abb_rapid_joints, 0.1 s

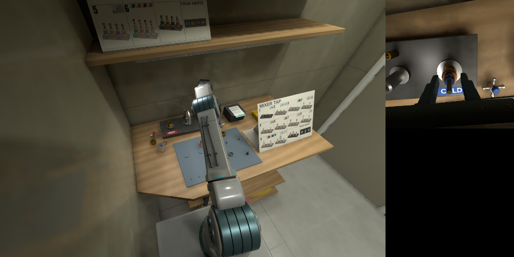R joints 7 70 -21 44 22 68 -22, 745 -168 85, 0 1 -100, 0 -100 -1, 40. Torso joints 609. Base. Head -17 46. Camera 1 127 772, 67 -20 -72, -29 -96 0
MoveAbsJ [6.5,70.3,-20.9,44.0,21.6,68.4,-22.0], vmax, fine, tool0;
g_MoveTo 40.1;
Set_torso [609.1];
Set_base [0.0,0.0,0.0];
Set_head [-16.8,45.9];

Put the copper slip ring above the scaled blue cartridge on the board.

g_MoveTo 37.1;
